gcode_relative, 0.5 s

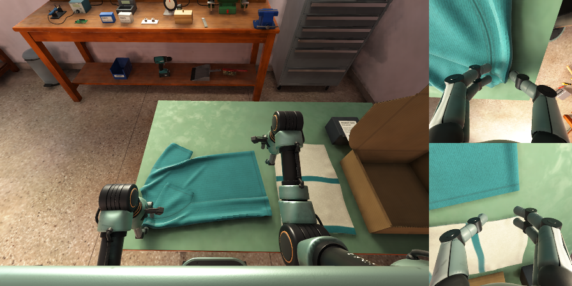R 537 -209 81, 18 0 -98, 98 -1 18, 45, tips 0 -32 146, 12 30 147, -12 30 147. L 289 234 30, -1 0 -100, -100 1 1, 30, tips 0 24 146, 12 -23 147, -12 -23 147. Base. Head 0 54. Camera 125 0 729, 58 0 -81, 0 -100 0

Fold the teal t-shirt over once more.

T1 G91 G1 X0.0 Y0.0 Z0.0 A0.0 B0.0 C0.0 S44.9
T2 G91 G1 X5.8 Y15.0 Z18.6 A0.0 B0.0 C0.0 S30.1
